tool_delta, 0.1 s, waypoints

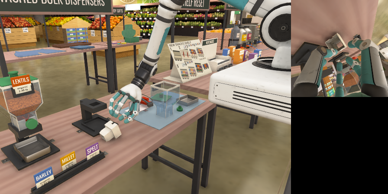R -123 393 817, -52 71 -47, -53 -71 -48, 35, tips 0 -22 147, 46 -15 146, 16 22 147, -16 22 147, -47 -15 147. Base. Camera 480, 0 36 93, 100 1 0

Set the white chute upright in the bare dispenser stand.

R500499528500500500501t500500500i500500500m500500500r500499500l500500499
